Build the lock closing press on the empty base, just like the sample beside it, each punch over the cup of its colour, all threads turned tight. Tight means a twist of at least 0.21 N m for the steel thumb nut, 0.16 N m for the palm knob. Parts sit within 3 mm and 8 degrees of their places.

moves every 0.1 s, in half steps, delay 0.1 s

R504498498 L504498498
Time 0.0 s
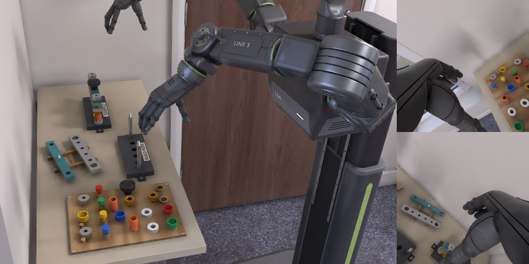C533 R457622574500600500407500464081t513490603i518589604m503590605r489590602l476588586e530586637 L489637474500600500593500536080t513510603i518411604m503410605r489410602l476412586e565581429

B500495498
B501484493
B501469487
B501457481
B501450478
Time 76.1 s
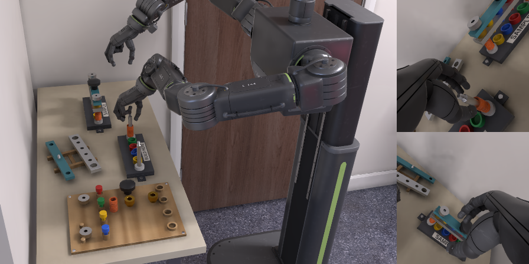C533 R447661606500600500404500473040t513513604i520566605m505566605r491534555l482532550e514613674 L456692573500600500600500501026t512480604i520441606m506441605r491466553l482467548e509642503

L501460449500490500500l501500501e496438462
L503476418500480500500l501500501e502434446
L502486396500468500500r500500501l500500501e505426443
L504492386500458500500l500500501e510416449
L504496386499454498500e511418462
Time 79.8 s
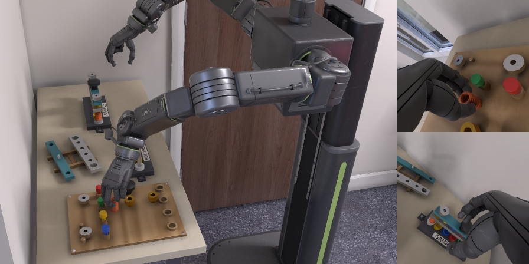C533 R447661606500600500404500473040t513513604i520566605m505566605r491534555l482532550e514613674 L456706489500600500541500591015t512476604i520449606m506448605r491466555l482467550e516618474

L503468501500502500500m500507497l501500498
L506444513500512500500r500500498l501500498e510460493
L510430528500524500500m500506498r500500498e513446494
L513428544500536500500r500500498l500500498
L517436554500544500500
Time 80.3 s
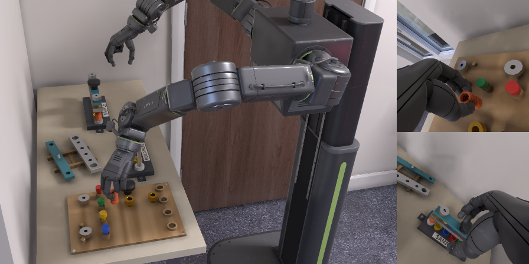C533 R447661606500600500404500473040t513513604i520566605m505566605r491534555l482532550e514613674 L456698491500600500546500589013t512475604i521449605m506448605r492466552l483467546e517612473

L517446558500548500500r500500498l500500498
L518454560500548500500
L519458562500548500500
L519460566502548499500r500499498l500499499e511468504
L520462568502550499500e510468507
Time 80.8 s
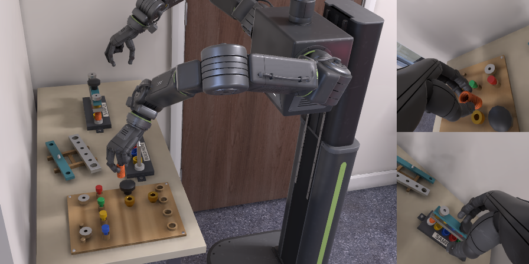C533 R447661606500600500404500473040t513513604i520566605m505566605r491534555l482532550e514613674 L460687503500600499573501568013t512475604i521449605m505448605r492466549l482467544e521603472

L520466570502550499500
L522468569500550500500
L520470570500548500500
L520474570500548500500
L520478570502546499500e499484513
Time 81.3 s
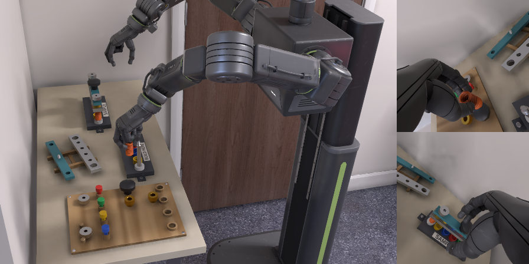C533 R447661606500600500404500473040t513513604i520566605m505566605r491534555l482532550e514614674 L464680518500600499593500537013t512475604i521449605m505448605r492465548l482466543e522597473

L521484567502540499500
L519490562502530499500
L516504545500518500500
L510512526
L505512511
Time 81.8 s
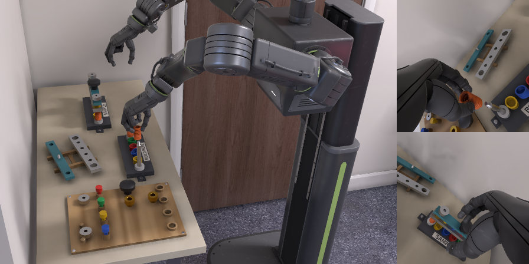C533 R447661606500600500404500473040t513513604i520566605m505566605r491534555l482532550e514613674 L467677532500600499599500511013t512475604i521449605m505448605r492465548l482466543e521595477

L503506503503502501500
hold
hold
Lt503485495i498509497r500499499l500499499
L501500497
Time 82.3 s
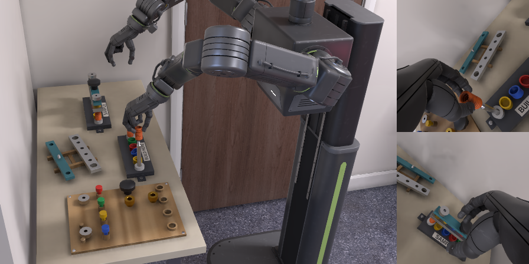C533 R447661606500600500404500473040t513513604i520566605m505566605r491534555l482532550e514613674 L468679534500600500600500510013t512475604i521449605m505448605r492465548l482466543e521596477

L501510497
L501524497
L502546499
L502562499e479540512
L504572498e477554508
